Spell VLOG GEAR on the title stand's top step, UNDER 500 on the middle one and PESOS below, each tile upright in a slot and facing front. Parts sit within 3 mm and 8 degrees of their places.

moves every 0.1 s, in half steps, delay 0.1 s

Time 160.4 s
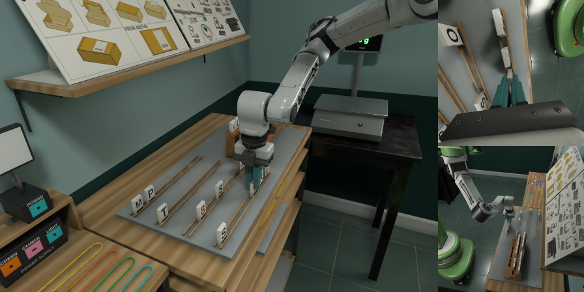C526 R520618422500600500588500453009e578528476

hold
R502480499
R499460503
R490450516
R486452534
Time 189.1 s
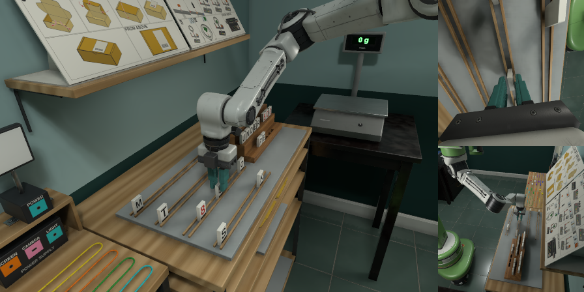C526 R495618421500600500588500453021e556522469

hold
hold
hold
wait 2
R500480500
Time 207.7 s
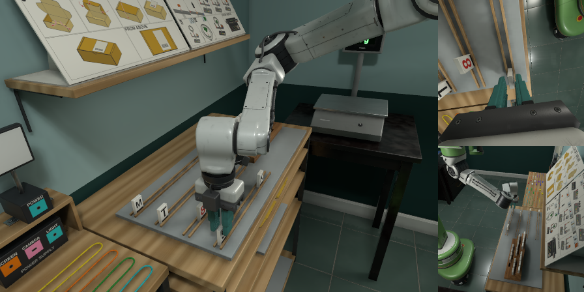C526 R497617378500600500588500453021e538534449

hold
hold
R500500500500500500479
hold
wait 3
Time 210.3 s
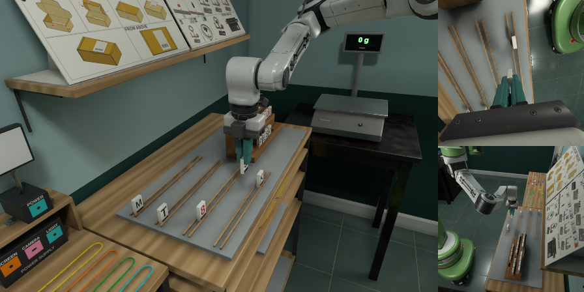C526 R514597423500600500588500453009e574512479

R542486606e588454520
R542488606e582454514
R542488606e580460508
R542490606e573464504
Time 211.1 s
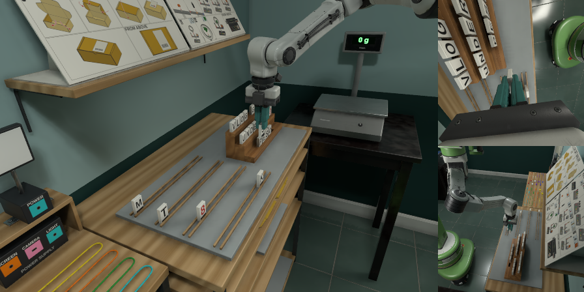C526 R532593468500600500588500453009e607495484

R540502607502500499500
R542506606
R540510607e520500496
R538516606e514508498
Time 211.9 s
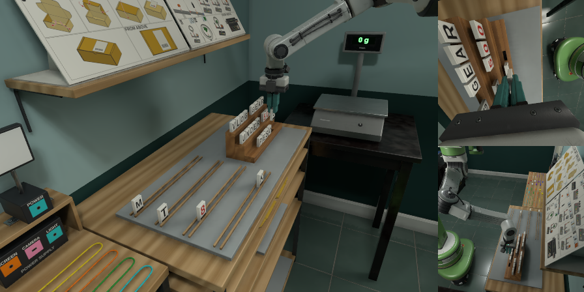C526 R548598511500600500588500453009e617497483

R506548532
R497550511
R493540498
R494524495
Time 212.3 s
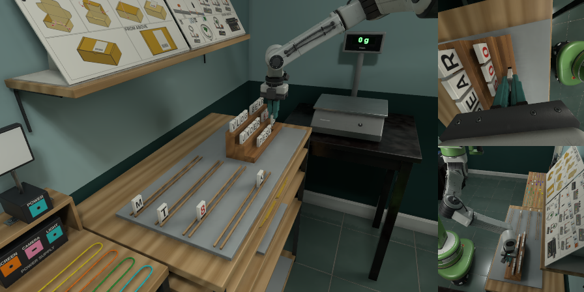C526 R550608519500600500588500453009e614505483

R497510497
hold
hold
hold
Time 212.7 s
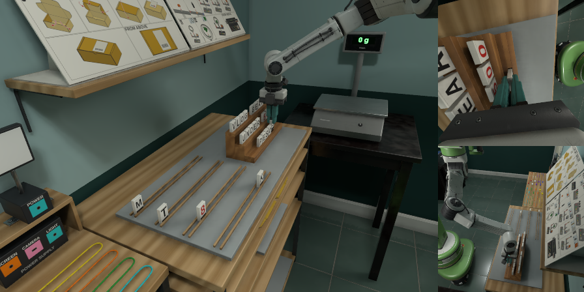C526 R549611518500600500588500453009e613507483

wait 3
R499502498
R499506498
R500510500
R500510500
R500510500e496500499
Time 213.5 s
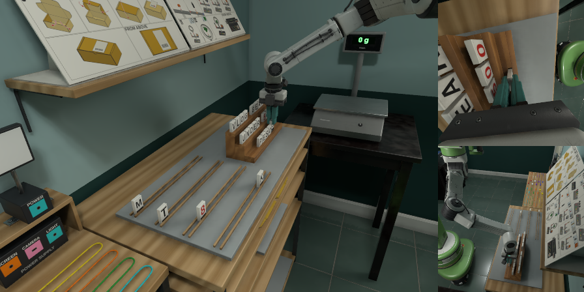C526 R549612518500600500588500453009e613508483

R500510500
R500510500
R500510500
R500506500
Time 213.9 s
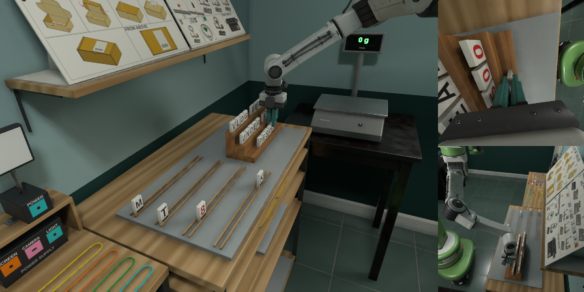C526 R549615518500600500588500453009e612509483

hold
hold
R500502500500500500510
R500502500500500500504
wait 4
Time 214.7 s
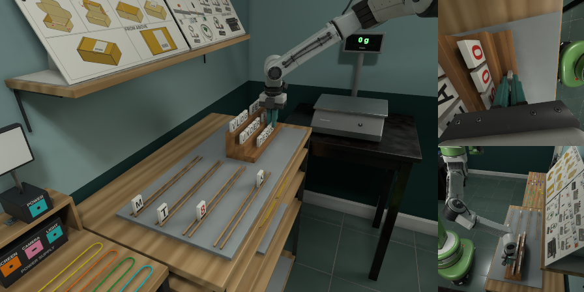C526 R549615518500600500588500453009e612510483

hold
hold
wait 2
R499474498
R503448497
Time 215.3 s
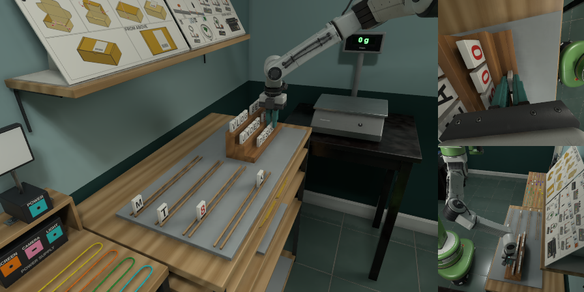C526 R549616518500600500588500453013e612510482

R517430486500496500500
R534428475498492501500e547438498
R550426467498490501500
R563424467500488500537
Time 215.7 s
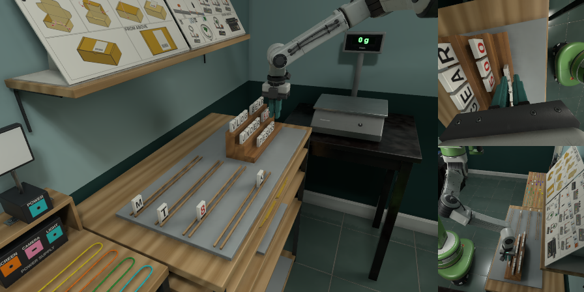C526 R552603516500600500590500456013e618500482

R574422468500488500500
R582428468497490499500e580430466
R585430469497490499500e579426458
R585432471500490500500e575432453
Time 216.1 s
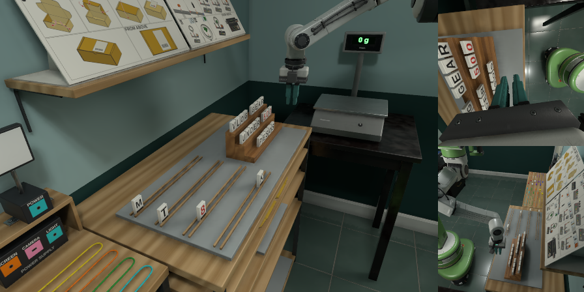C526 R567587509500600500593500463016e635486477

R585440471500490500500e572442448
R578442475500490500500e563444447
R567452479497488499500e556468453
R556462484497490499500e556494457
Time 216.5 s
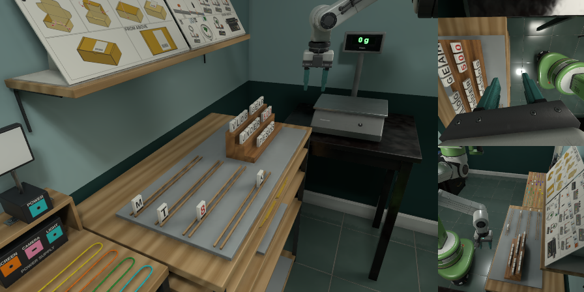C526 R584574503500600501595501470050e650473466

R539476490500492500500e539506471
R521488493500494500500
R508494498
hold
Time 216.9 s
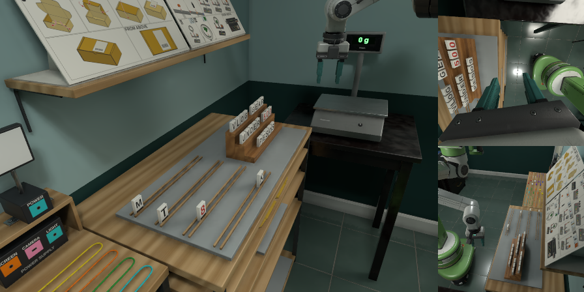C526 R593568500500600501597500476050e659472459

hold
hold
hold
hold
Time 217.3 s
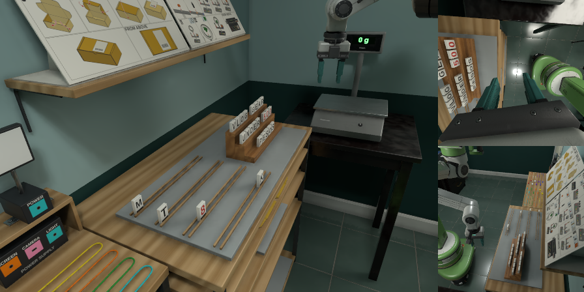C526 R593568500500600500597500476050e659471459

hold
hold
hold
hold
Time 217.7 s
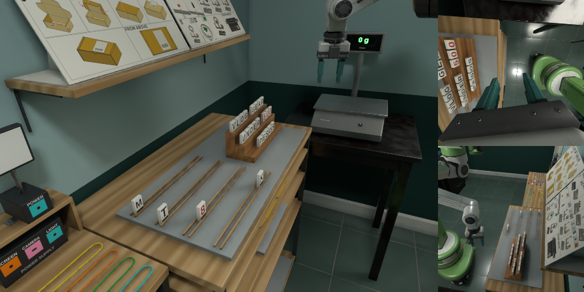C526 R593568500500600500597500476050e659471459

done
